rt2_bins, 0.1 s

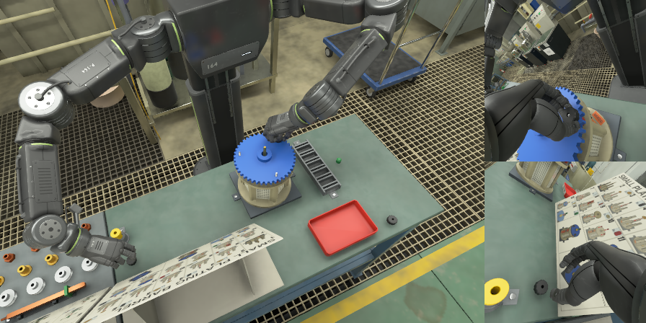R 477 -506 81, 0 0 -100, 54 84 0, 36, tips 13 15 104, 20 64 105, 5 63 105, -8 34 56, -18 33 50. L 401 11 180, 0 0 -100, 64 77 0, 17, tips 17 -22 104, 19 -55 106, 5 -50 104, -8 -34 54, -18 -33 48. Base. Camera 837 -280 824, -53 21 -82, 44 90 -6

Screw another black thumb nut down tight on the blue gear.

0 128 128 128 128 128 128 141 128 128 128 128 128 128 128 128 128 128 128 128 128 128 128 128 128 128 128 128 99 251 128 127 128 128 128 128 128 128 128 128 128 128 128 128 128 128 128 128
